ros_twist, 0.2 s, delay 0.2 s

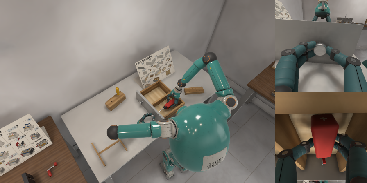R 365 -16 68, -10 38 -92, -96 -29 -2, 34, tips 0 -21 142, 12 30 148, -12 30 148. L 301 193 68, 29 -96 -2, -96 -29 1, 20, tips 0 18 145, 12 -19 146, -12 -19 146. Base. Camera -333 560 1403, 56 -21 -80, -38 -93 -2

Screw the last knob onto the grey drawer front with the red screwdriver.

right_twist: {linear: {x: 0.000, y: 0.000, z: 0.000}, angular: {x: 0.00, y: 0.00, z: 0.00}}
right_gripper: {position: 0.019}
right_thumb: {thumb_x: 0.000, thumb_y: 0.000, thumb_z: 0.000}
right_index: {index_x: 0.000, index_y: 0.000, index_z: 0.000}
right_middle: {middle_x: 0.000, middle_y: 0.000, middle_z: 0.000}
left_twist: {linear: {x: -0.005, y: 0.011, z: 0.001}, angular: {x: 0.00, y: 0.00, z: 0.00}}
left_gripper: {position: 0.005}
left_thumb: {thumb_x: 0.000, thumb_y: 0.000, thumb_z: 0.000}
left_index: {index_x: 0.000, index_y: 0.000, index_z: 0.000}
left_middle: {middle_x: 0.000, middle_y: 0.000, middle_z: 0.000}
cmd_vel: {linear: {x: 0.000, y: 0.000}, angular: {z: 0.00}}
